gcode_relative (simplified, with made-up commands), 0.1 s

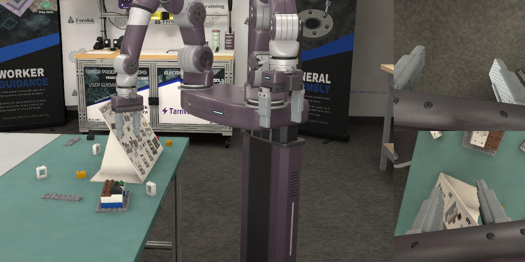R 361 -142 958, 1 1 -100, 100 -8 1, 48. L 219 419 1089, 0 0 -100, -100 2 0, 94. Base. Camera 1060 1276 1360, -55 -80 -25, -82 57 0

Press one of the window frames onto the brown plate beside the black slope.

T1 G91 G1 X-19.9 Y-21.6 Z-0.4 A0.2 B-0.1 C-1.2 S48.3
